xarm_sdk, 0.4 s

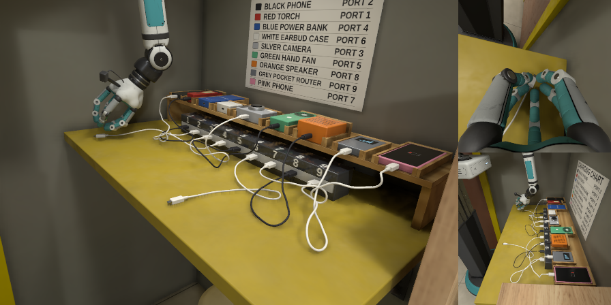R 339 246 48, -59 27 -77, 61 77 -20, 20, tips 0 -19 147, 17 -6 146, 10 14 146, -11 15 146, -17 -6 146. Base. Camera 27 -681 300, 62 71 -34, 77 -64 5
arm.set_servo_cartesian([338.5, 245.8, 47.6, -165.4, -37.7, 132.5])
arm.set_gripper_position(110)
arm.move_thumb(0.0, -18.6, 146.5)
arm.move_index(17.3, -5.8, 146.5)
arm.move_middle(10.5, 14.4, 146.3)
arm.move_ring(-10.7, 14.7, 146.3)
arm.move_little(-17.2, -5.9, 146.2)
base.move(0.0, 0.0, 0.0)

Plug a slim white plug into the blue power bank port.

arm.set_servo_cartesian([343.5, 246.0, 49.9, -165.6, -37.6, 134.0])
arm.set_gripper_position(175)
arm.move_thumb(0.0, -23.5, 146.5)
arm.move_index(22.2, -7.2, 146.5)
arm.move_middle(14.8, 19.9, 146.2)
arm.move_ring(-13.9, 20.1, 146.2)
arm.move_little(-23.7, -8.0, 146.1)
